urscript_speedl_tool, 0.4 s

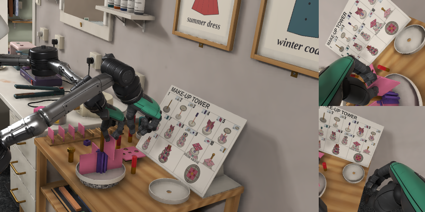R -13 401 970, -14 96 26, 88 0 48, 13, tips 15 33 125, 23 61 125, 7 61 126, -10 40 66, -22 39 59. L -100 516 1153, -9 97 24, -82 6 -56, 0, tips 15 -39 123, 24 -52 125, 7 -53 124, -10 -43 56, -22 -42 51. Base. Camera 1432, 4 32 95, 99 -11 0

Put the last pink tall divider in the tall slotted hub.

speedl(in_tool([0.000, 0.000, 0.000, 0.00, 0.00, 0.00]), a=5) # right
rq_move(220) # right
set_thumb([0.000, 0.000, 0.000]) # right
set_index([0.000, 0.000, 0.000]) # right
set_middle([0.000, 0.000, 0.000]) # right
set_ring([0.000, 0.000, 0.000]) # right
set_little([0.000, 0.000, 0.000]) # right
speedl(in_tool([0.008, 0.001, 0.030, 0.00, 0.00, -0.01]), a=5) # left
rq_move(255) # left
set_thumb([0.000, 0.000, 0.000]) # left
set_index([0.000, 0.000, 0.000]) # left
set_middle([0.000, 0.000, 0.000]) # left
set_ring([0.000, 0.000, 0.000]) # left
set_little([0.000, 0.000, 0.000]) # left
set_base([0.000, 0.000, 0.000])
